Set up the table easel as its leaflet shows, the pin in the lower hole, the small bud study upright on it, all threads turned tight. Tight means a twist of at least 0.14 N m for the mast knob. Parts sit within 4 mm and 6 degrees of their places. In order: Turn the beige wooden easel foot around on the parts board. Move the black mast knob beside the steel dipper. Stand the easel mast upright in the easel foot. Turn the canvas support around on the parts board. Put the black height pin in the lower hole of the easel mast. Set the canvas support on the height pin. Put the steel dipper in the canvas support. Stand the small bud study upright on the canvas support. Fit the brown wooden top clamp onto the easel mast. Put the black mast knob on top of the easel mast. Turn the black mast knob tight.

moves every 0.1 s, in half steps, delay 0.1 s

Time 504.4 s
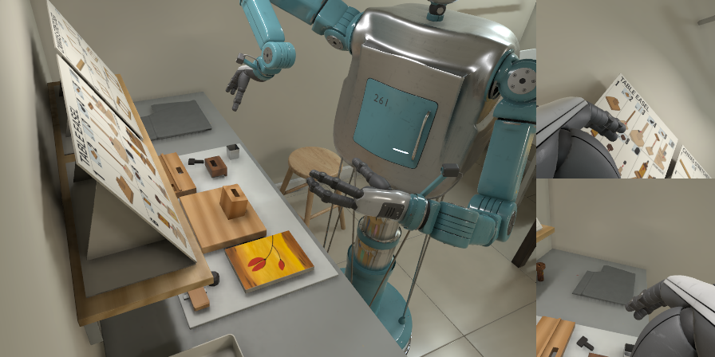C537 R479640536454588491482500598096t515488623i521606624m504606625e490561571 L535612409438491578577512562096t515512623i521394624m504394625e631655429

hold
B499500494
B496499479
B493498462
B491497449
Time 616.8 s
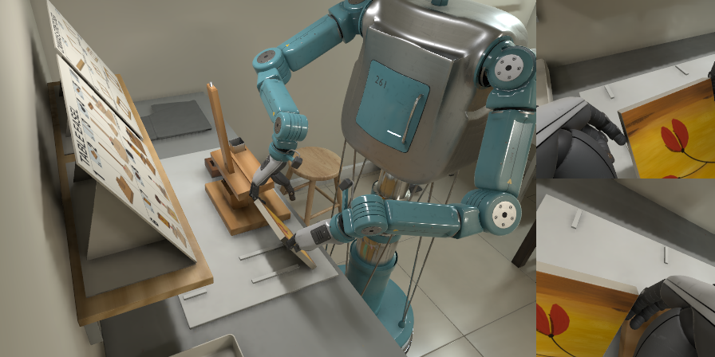C537 R516682473539592497408540506071t515504625i520591625m504589626e507620544 L533684438499579562591475533048t515496624i514410625m506456574e625646424

R556438525i503494501e489484511 L551440539504504500500
R517416514498496502500i503493501e481468506 L510416527502504504500
R484402501496496504500i503492501e476452502 L478404516499504506500
R468400495495498506500e470430501 L463400511499504508500
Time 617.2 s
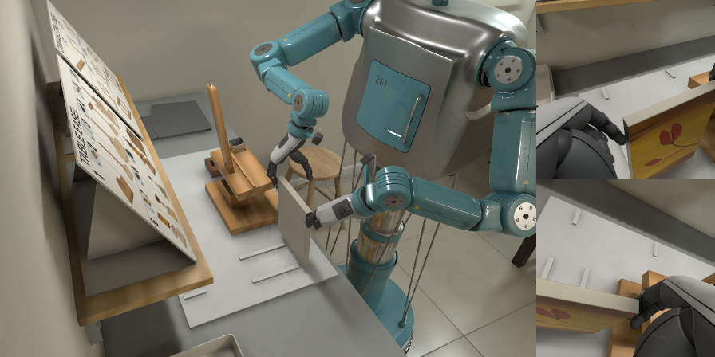C537 R524668478539592497408539506071t515504625i520592625m504589626e505616547 L541670444499579561591475534048t515496624i514410625m506456574e635646422

R464398495495498506500i503491501e470412499 L457398508499504508500
R464400495495496506500i504491500e471406507 L457400510499504510500
R462402502493496507500e476406516 L454404518499506510500
R459408514493496509500e481420530 L451408530499506510500i505502501
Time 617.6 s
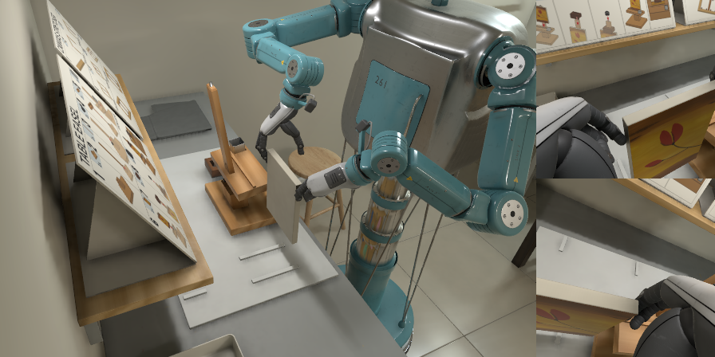C537 R515647478534594495406534506070t515504625i520590625m504589626e498600548 L532649444494581559592481535048t515496624i514410625m506456574e623641418

R455422536493496509500 L447422551497504512500
R453440556493496509500 L445440573497504514500
R453460576491496511500 L447462592497504516500
R456478586491494513500 L450478604497504516500
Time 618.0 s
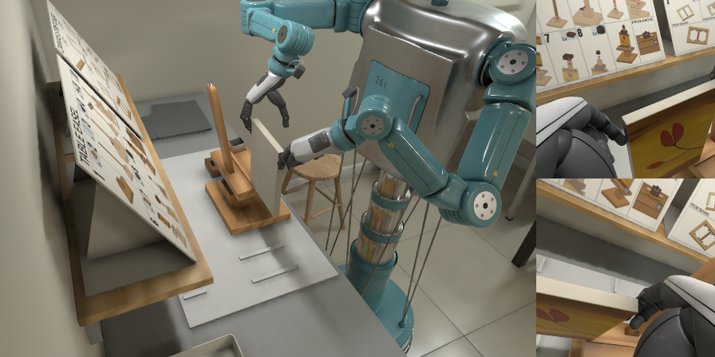C537 R504633488526596491404527505070t515504625i521589625m504589626e495588558 L521635453488582556593490535048t515496624i514411626m506456574e608637419

R459490593493494511500 L452490610497506514500
R459496593493496511500e517494618 L452492610497506514500e449488531
R459498591493496511500 L452496608497504514500i506502500e450472516
R462498587493494511500i504492501 L454496604497504514500e449478527
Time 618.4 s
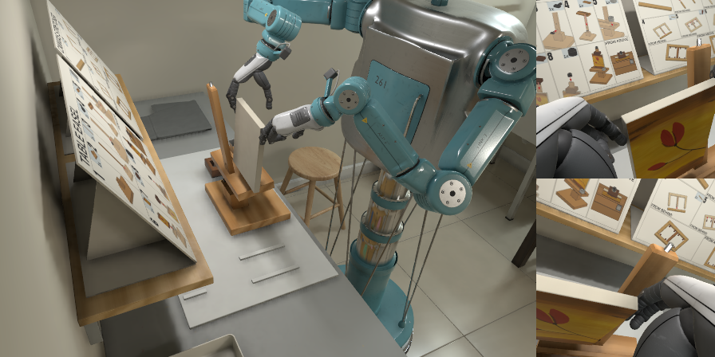C537 R493631508517598487402518504070t515504625i521589625m504589626e496586582 L510633473481583552594499535048t515496624i514411626m506456574e597636427

R463500575495494508500 L457498592497506512500e454490544
R462500559 L459500579499506508500e460494546
R466502541498496502500 L460502559i505500501
R473504528 L468502545
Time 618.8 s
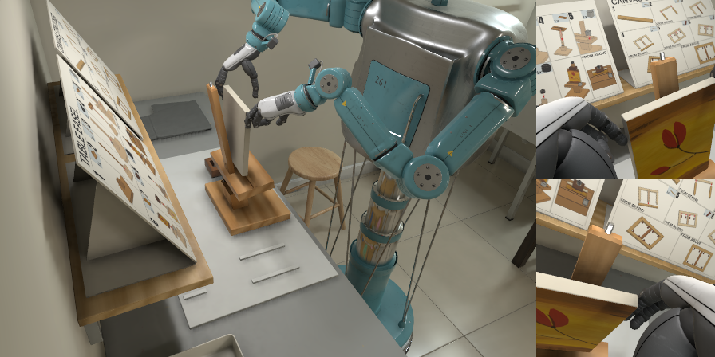C537 R484631524512598485401513503070t515504625i521590625m504589626e503586602 L501633488476583550593505535047t515496624i515412625m506456574e587633434

R487502511 L481500530i505499501
R498500500
L499498512
hold
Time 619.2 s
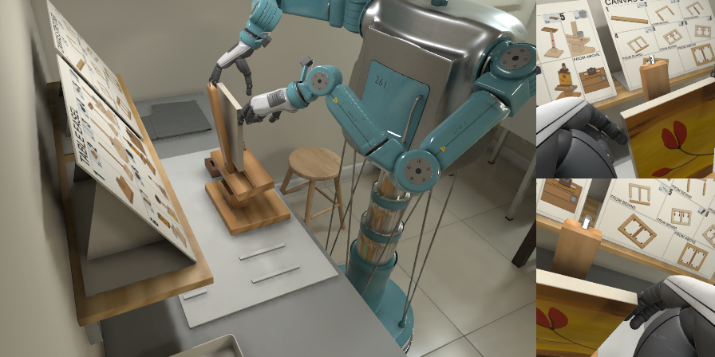C537 R481631527512598485401512503070t515504625i521589626m504589626e506586607 L498634492476583550593506535048t515496624i515411626m506456574e584632438

hold
R495518487496494498500 L491512507500504500500
R486534481492492497500 L484524503496504500500
R490540483 L486530503
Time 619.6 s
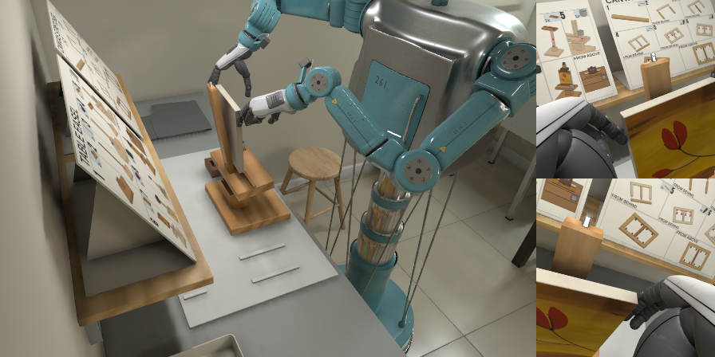C537 R479634526513598484401513503069t515504625i521589626m504589626e506586607 L497635491476584549593505536048t515496624i515410626m506456574e584632438

R499536488i504493500 L493530507500504500500
R505530490 L499528510
R507524491i503494500 L501524510
R507514491
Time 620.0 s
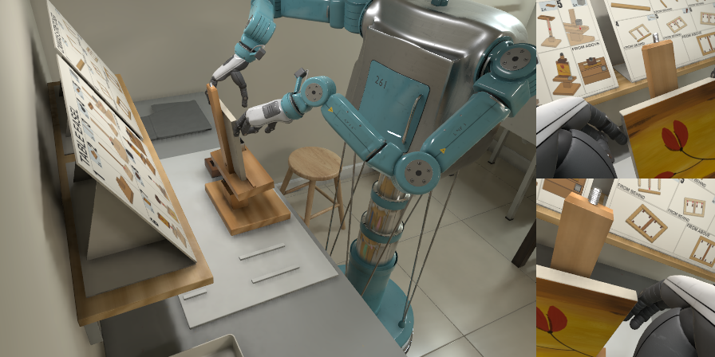C537 R478641526513598482401514502069t515504625i521588625m504589626e506589607 L495642490476585548593505536048t515496624i515410626m506456574e585634439

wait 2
L501500512i504501500
Rt500497500i504498501m500503500 L501502510
R502500498t500491500i504505501m500509500 L504500504
R499500506t501486499i504511501m500514500 L506500497
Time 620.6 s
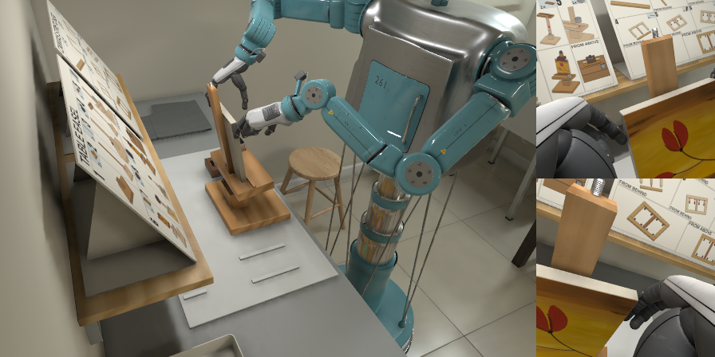C537 R478642526513598482401514502070t515504625i521589625m504590626e506590607 L495643490476584548593506536048t515496624i515410625m506456574e586634439

R494500518t501487499i503510500m500513500 L509500485
R489500527i502509499 L515498473
R484500541i498506498 L524492462i498500500
R477502550498498500500i496503499 L532486455498502502500i496500500
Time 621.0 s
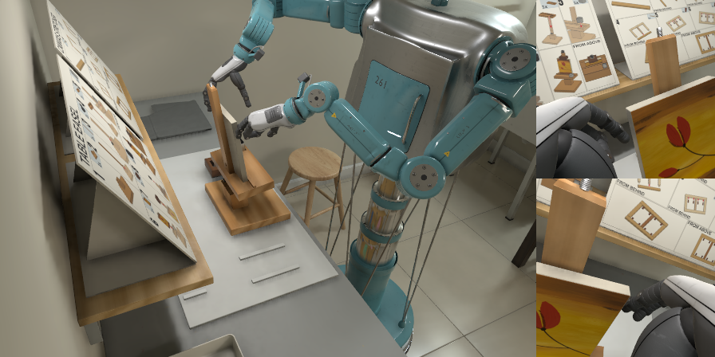C537 R477642529513597482401514500096t515489623i525602626m504604626e508589610 L497642487477584549594506535047t515496624i519411626m506456574e588635436

R455510550496496500500 L535478449493510507500e533492447
R432518542494494501500 L531470449487516515500i498500500e536486441
R416528516492490503500 L520468454484520519500
R410538494489488505500 L513470465482524520500
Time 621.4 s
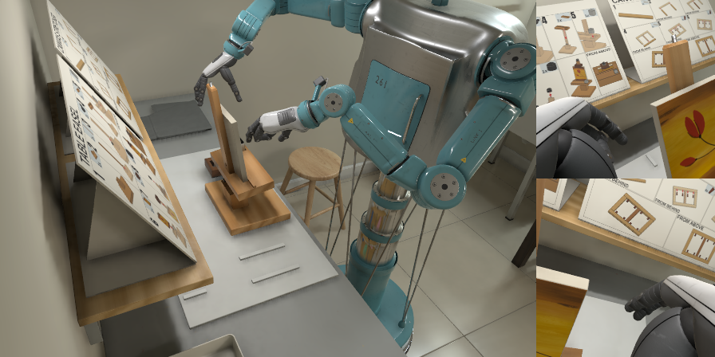C537 R467644538514597479401514497096t516488623i521605625m504605626e513588617 L504638477475585546595513528047t515496624i515411626m506456574e595634426

R413552488487486505500 L509470471482524522500
R420562495486484505500 L507470470482524522500
R437578508486482505500 L509470469482524520500
R458590518484482505500 L509470469482524520500
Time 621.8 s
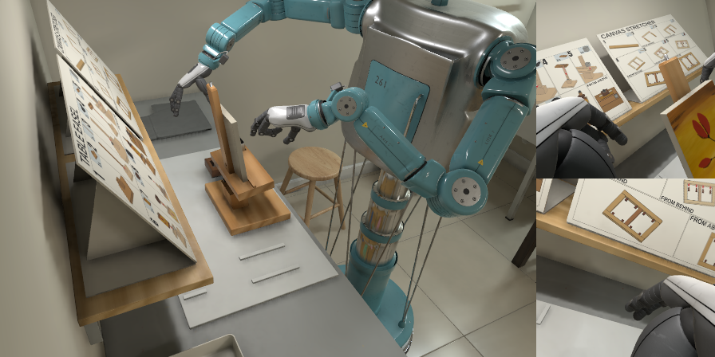C537 R449654537514595472402511485096t516488623i521605625m504605626e510592612 L506632470468587539595531509048t515496624i515411625m506456574e600630418

R483596529484482505500 L509470471484524523500
R502596538486484505500 L509470471484524523500
R518592544486486503500 L509470471482524520500
R528588547488486501500 L509470469482524520500
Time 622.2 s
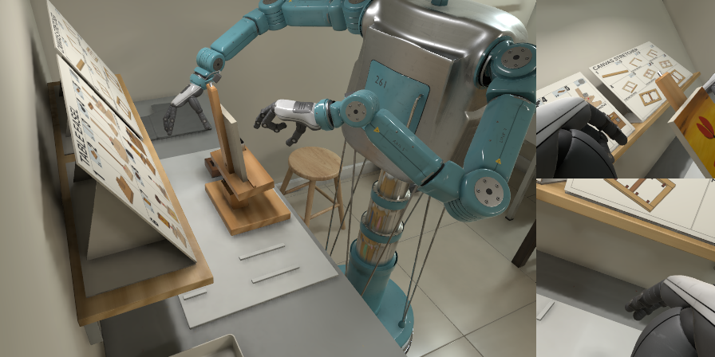C537 R444673542516592464404506471096t516488623i521605625m504605626e510599610 L508625463461586534588545488048t515496624i515411625m506456574e605625410

R538584550490488501500 L509472469482524522500
R546580548492490501500 L509474471482522520500
R550576549492490501500 L508478477486518517500
R550574547492490501500 L506484482491514513500
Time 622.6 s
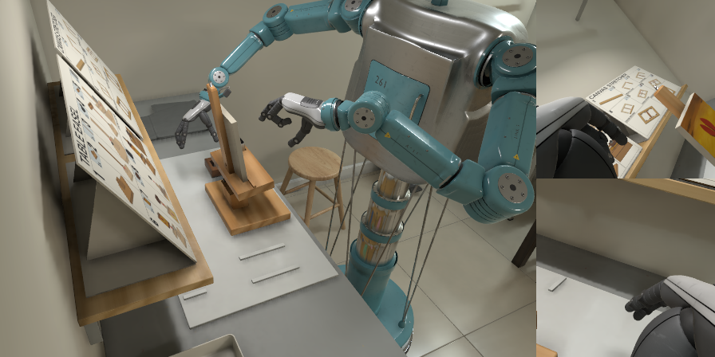C537 R452691552519589458407503463096t516488623i521605625m504605626e515608613 L510619457453584529577555466048t515496624i515411625m506456574e610619404

R541560540494492501500 L501492490495508508500
R529544529496494502500e534542503
R517524516
hold
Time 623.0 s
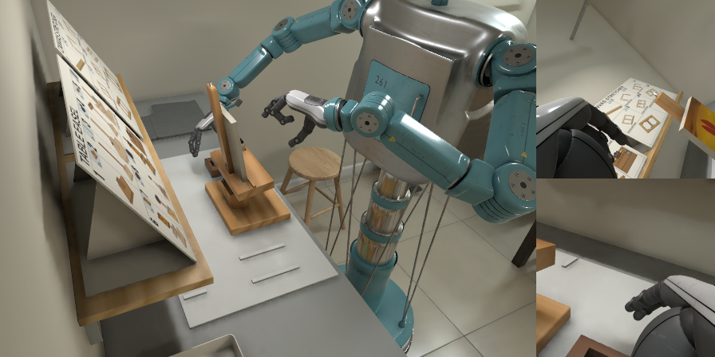C537 R460704560521587455409500458096t516488623i521605625m504605626e523619615 L510617454450582529571558459048t515496624i515411625m506456574e612617402

hold
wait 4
R500500498
hold
hold
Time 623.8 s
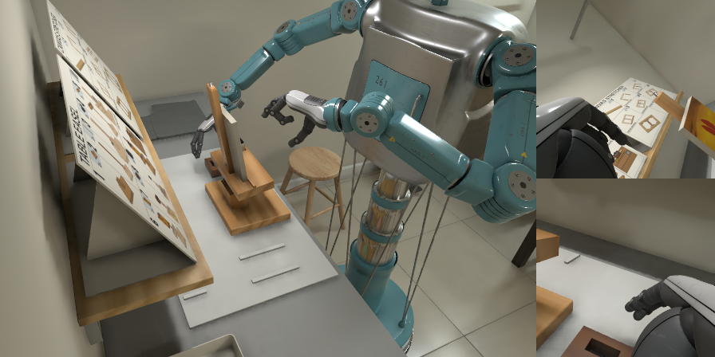C537 R461705561521587455409500458096t516488623i521605625m504605626e524620615 L510617454450582529571558459048t515496624i515411625m506456574e612617402

hold
R500514500t499510501i500495501m500496499
R500528500t499515501i500489501m500490499e508532483
R500536500t500515501i500487501m500489500
R500540500t500512500i500489500m500488500
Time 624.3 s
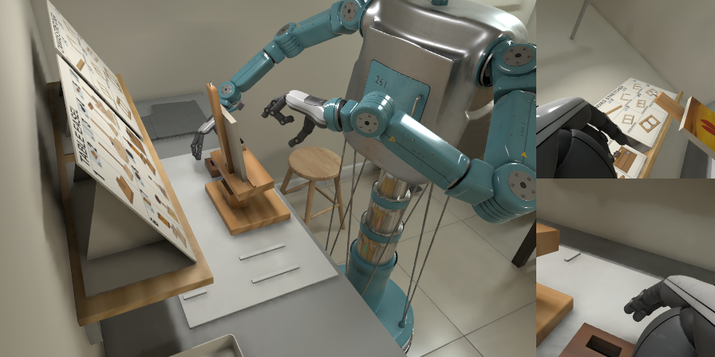C537 R461707561521587455409500457088t515497624i521599626m504601625e525623613 L510617454450582529571558459048t515496624i515411625m506456574e612617402

R498536500t500512500i500490499m500488500
R500532500t500513500i500490500m500488500
R500518500t500506500i500489500m500488500
R500506500t500504500i500495500m500495500
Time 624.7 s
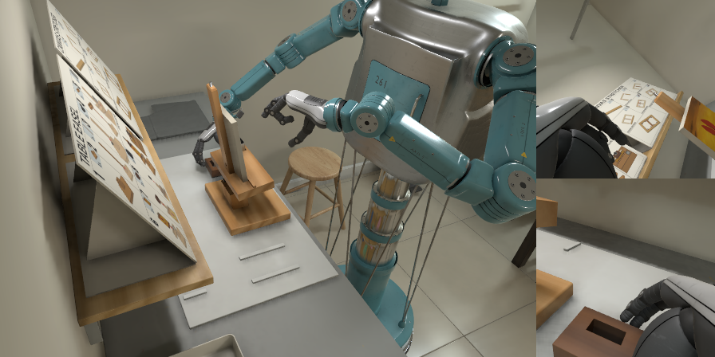C537 R461715561521587455409500457059t515512625i521585625m504586625e525630607 L510617454450582529571558459048t515496624i515411625m506456574e612617402

Rt500499500i500500499m500501500
Rt501516498i500493499m500498499
Rt502532493i499482497m500491498
Rt503541487i499474495m500486497
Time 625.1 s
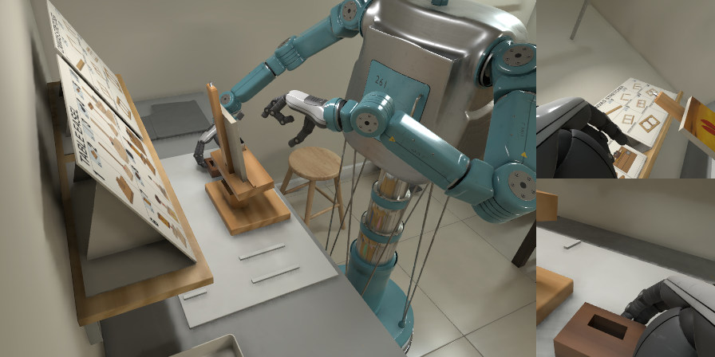C537 R461716561521587455409500458052t515515624i521581625m504582625e526630607 L510617454450582529571558459048t515496624i515411625m506456574e612617402

Rt503538488i499474495m500486497
Rt503539487i500472494m500483496
Rt503536489i500473495m500484497
R498500502t502531491i499477496m500486497
Rt502527493i499481497m500489498
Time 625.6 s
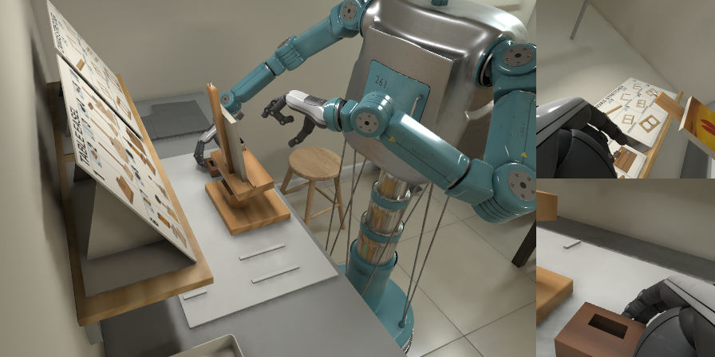C537 R461716561521587455409500458050t515516624i522581625m504581625e526630607 L510617454450582529571558459048t515496624i515411625m506456574e612617402

Rt501522495i499485498m500491498
Rt501518497i500487499m500492499
Rt501516497i500489499m500493499
R500486500t501515498i500490499
R500460500t501518497i500488499
R500430500t501524495i500485498m500491498
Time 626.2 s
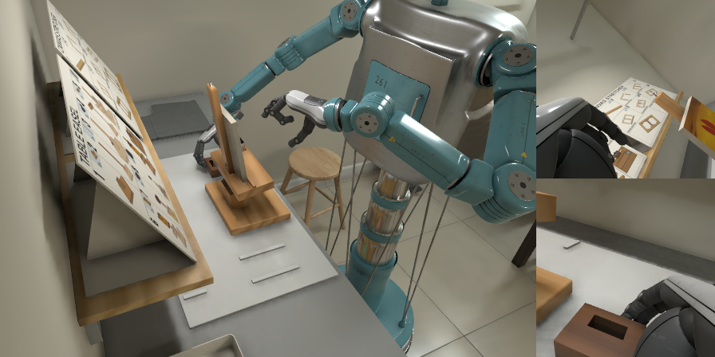C537 R461715561521587455409500458051t515515624i521580625m504581625e525630607 L510617454450582529571558459048t515496624i515411625m506456574e612617402

R500406498t502529494i500482497m500490498
R498392496498500498500t502530493i499481497m500489498
R499390492
R495390486500500496500
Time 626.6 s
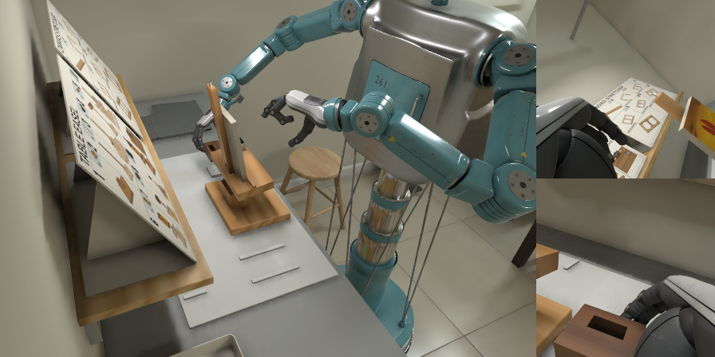C537 R460697561521587455409500458050t515515624i521580625m504581625e524615619 L510617454450582529571558459048t515496624i515411625m506456574e612617402

R494392481t503528494i500482497m501490498
R490392477500500496500
R490394475501500494500t502526494i500483497
R490392475503500494500t502525495i500484498m500491499
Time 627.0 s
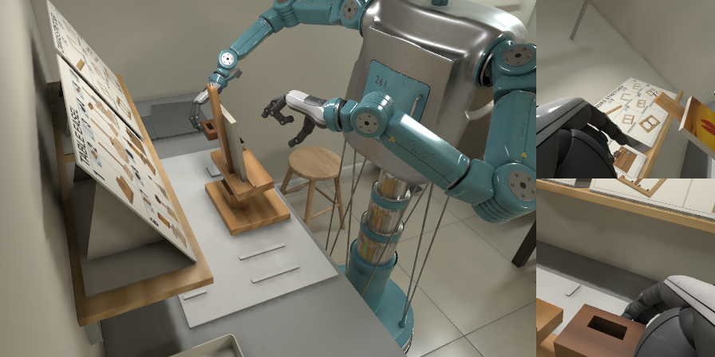C537 R459674557523587456409502458050t515515624i521580625m504581625e522597624 L510617454450582529571558459048t515496624i515411625m506456574e612617402

R490392475503500494500t502524495i499485498
R490392477501500494500
R490392475501500494500t502523496i499486498
R490392475501500494500t502522496m500492498
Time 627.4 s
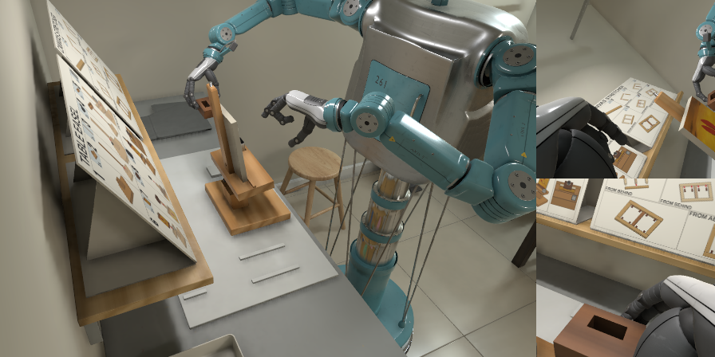C537 R457651552526587457410507458050t515515624i521580625m504581626e522589625 L510617454450582529571558459048t515496624i515411625m506456574e612617402

R490394475500500496500
R490394473502500496500
R493396469503498494500t502523496e469516471
R496400461503500494500t502524495i500485498m500491498e459514460
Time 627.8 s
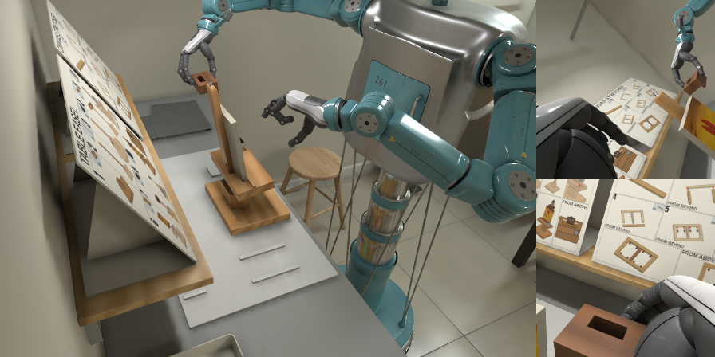C537 R456628547529586459410510458050t515515624i521580625m504581625e520589623 L510617454450582529571558459048t515496624i515411625m506456574e612617402

R501406448503500494500t502525495i500484498
R508420430
R518440415500500496500t502526494
R525462404500500496500
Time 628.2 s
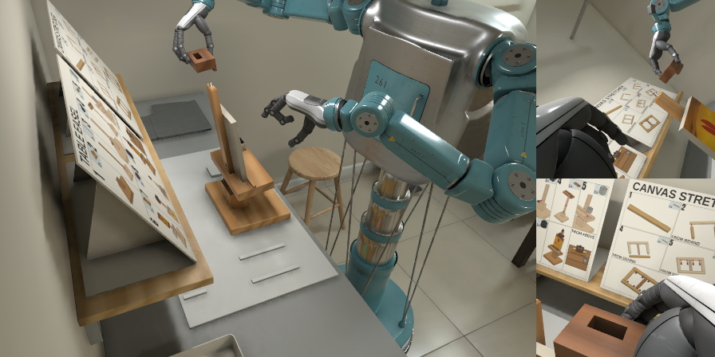C537 R456608536532586460410514458050t515515624i521580625m504581625e510592613 L510617454450582529571558459048t515496624i515411625m506456574e612617402

R527478398502498496500
R529490406t502525495
R527500422500500498500
R521508444
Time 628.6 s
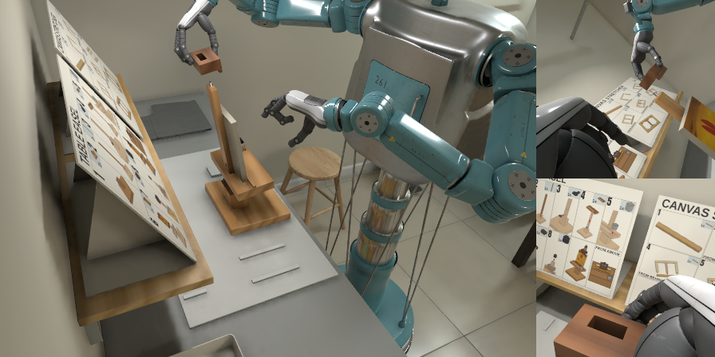C537 R462603516535586462411517458050t515515624i521580626m504581625e502594598 L510617454450582529571558459048t515496624i515411625m506456574e612617402

R516512461t501523495i500485497m501491498
R510510477
R505506490
hold
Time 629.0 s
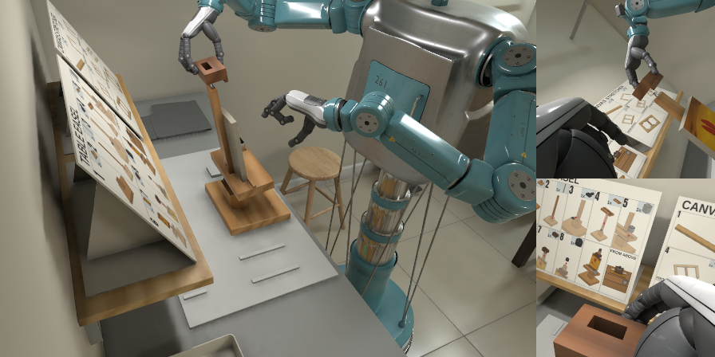C537 R466605507535585462411518458050t515515624i521580625m504581625e500596593 L510617454450582529571558459048t515496624i515411625m506456574e612617402

hold
hold
R502512502498502498500
R504524502498506498500
R506528505498506498500
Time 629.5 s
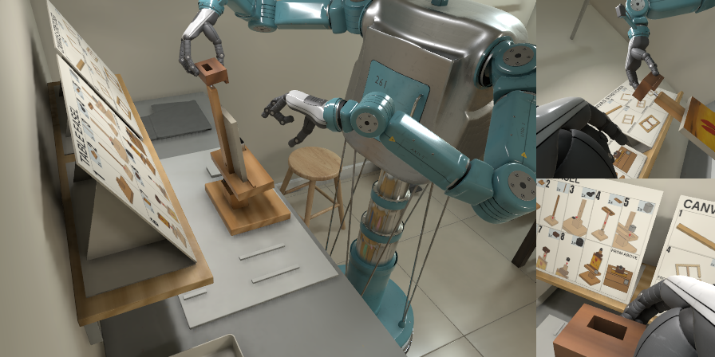C537 R466606506535585461411518458050t515515624i521580625m505581625e500596593 L510617454450582529571558459048t515496624i515411625m506456574e612617402

R506526505t502524495
R506524503
R504522500
hold
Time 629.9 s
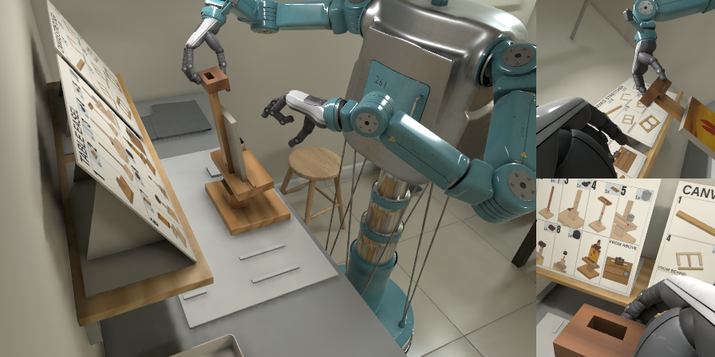C537 R467612507535584459410518461050t515515624i521580625m505581625e502599596 L510617454450582529571558459048t515496624i515411625m506456574e612617402

R500504502
hold
hold
R504518500
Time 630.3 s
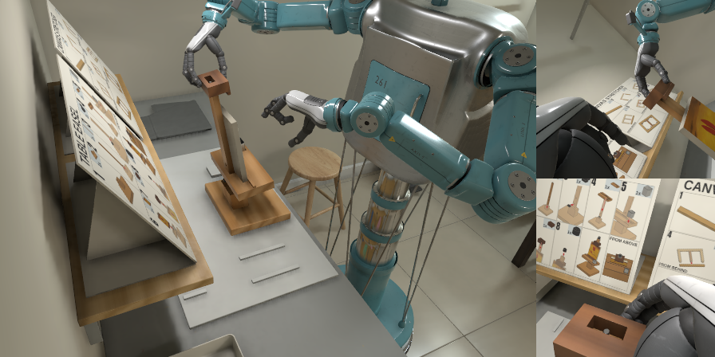C537 R467613507535584459410518461050t515515624i521580625m505581625e502599597 L510617454450582529571558459048t515496624i515411625m506456574e612617402

R506538503
R510556505
R510562505e514512521
R510554505t503524495
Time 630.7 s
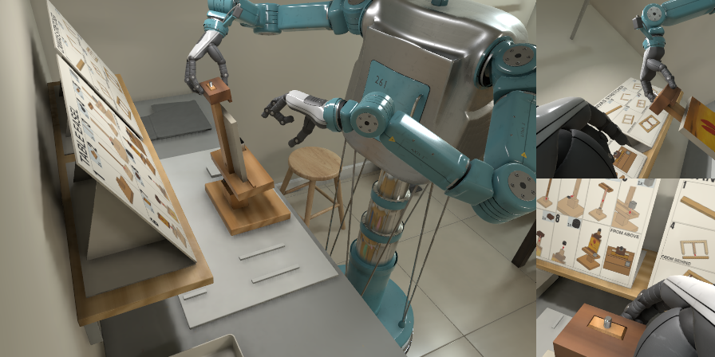C537 R469620508535584459410518461050t515515624i521580625m505581625e504602599 L510617454450582529571558459048t515496624i515411625m506456574e612617402

R506536503
R504524502
R502516502
hold
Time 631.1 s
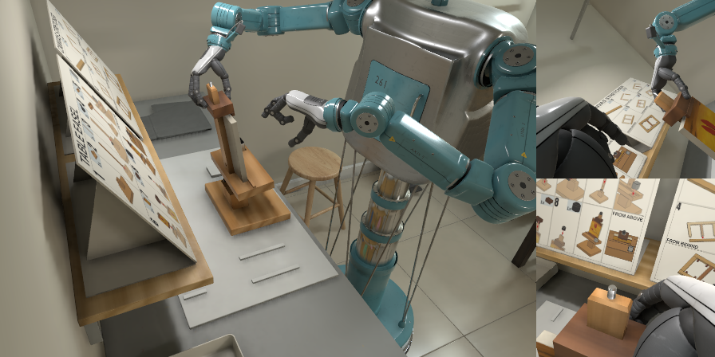C537 R470629508535584459410518461050t515515624i521580625m505581625e506603602 L510617454450582529571558459048t515496624i515411625m506456574e612617402

R500502500
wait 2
R500500500502500500500t501513498i499493499m500496499
R500500498504500500500t500501500i500500501m500500501
R500500498504500500500t500499500i500501500m500501500
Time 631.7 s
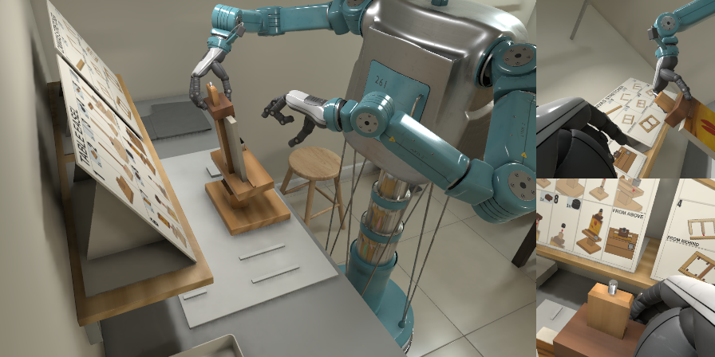C537 R470630509535585460410519461051t516514624i521580625m505581625e506604602 L510617454450582529571558459048t515496624i515411625m506456574e612617402

R500500500504500502500t500498500i500501500m500501500
R500500500504498502500t500498500i500502500m500502500
R500500502504498500500t500498500i500503500m500503500
R493498515t500491500i500508500m500508500
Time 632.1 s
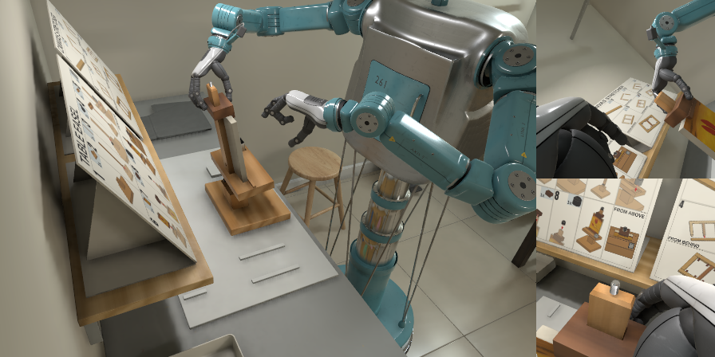C537 R470630509534586463410519460056t516512624i521583625m505583625e505603601 L510617454450582529571558459048t515496624i515411625m506456574e612617402

R485494533498502500500t500487500i500513500m500513500
R480494546494502499500t500484500i500514500m500516500
R479502552m500510500
R491528553500500502500
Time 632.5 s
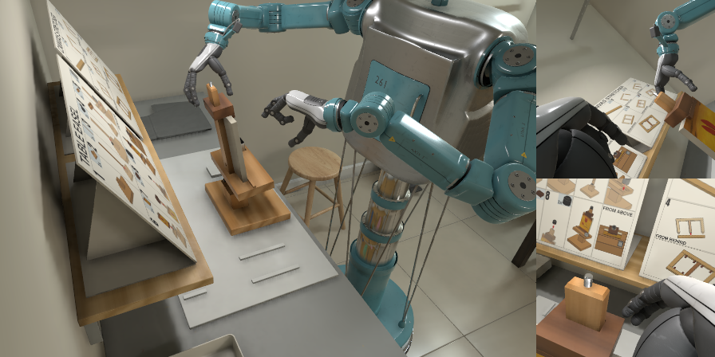C537 R467629516534585461410518461085t515497625i522597626m505598626e507602605 L510617454450582529571558459048t515496624i515411625m506456574e612617402

R505556553505502507500
R517578552511502509500
R523586550513500511500
R526588547515500511500
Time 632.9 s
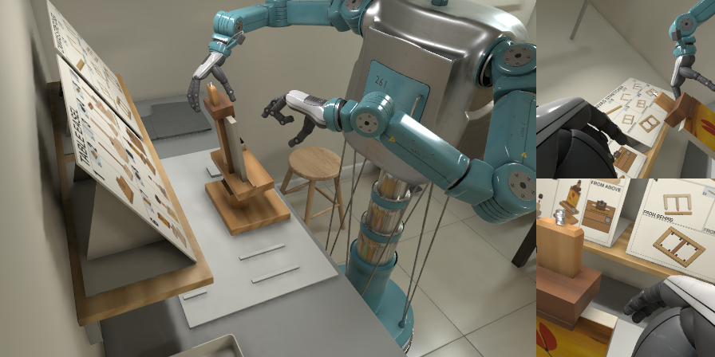C537 R468642527530589465409516463090t515494624i522599625m505600626e513599615 L510617454450582529571558459048t515496624i515411625m506456574e612617402

R526590547515500511500
R526590547515500511500
R526590547515500511500
R526590547515502511500
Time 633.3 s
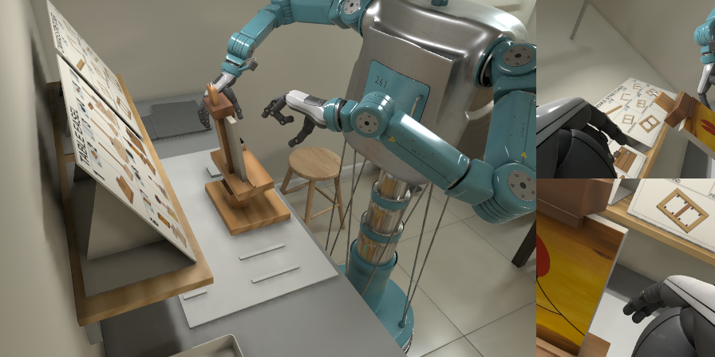C537 R473661538521594475407511464090t515494624i522599625m505600626e519597621 L510617454450582529571558459048t515496624i515411625m506456574e612617402

R526588547513502511500
R526588547513500511500
R526590549515500511500
R526590549515500513500
